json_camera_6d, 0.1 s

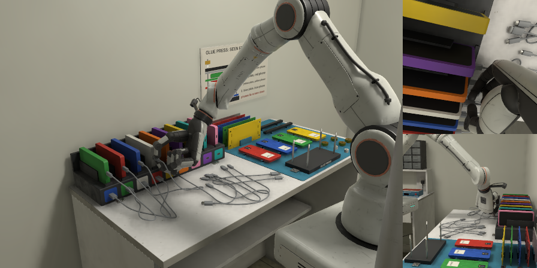R -150 84 1197, -91 33 -25, 27 93 24, 0, tips 18 54 153, 26 79 156, 9 64 89, -15 61 79, -31 59 72. Base. Camera 572, -2 -94 -34
{"arm": {"position": [-0.150, 0.084, 1.197], "rotation": [-0.311, -0.148, 0.939, 0.271, 0.933, 0.237], "gripper": 0.000, "thumb": [0.018, 0.054, 0.153], "index": [0.026, 0.079, 0.156], "middle": [0.009, 0.064, 0.089], "ring": [-0.015, 0.061, 0.079], "little": [-0.031, 0.059, 0.072]}, "base": [0.000, 0.000, 0.000]}

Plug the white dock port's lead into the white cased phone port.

{"arm": {"position": [-0.155, 0.081, 1.199], "rotation": [-0.319, -0.147, 0.936, 0.272, 0.932, 0.239], "gripper": 0.000, "thumb": [0.028, 0.077, 0.140], "index": [0.031, 0.057, 0.143], "middle": [0.009, 0.063, 0.090], "ring": [-0.015, 0.062, 0.079], "little": [-0.030, 0.059, 0.072]}, "base": [0.000, 0.000, 0.000]}
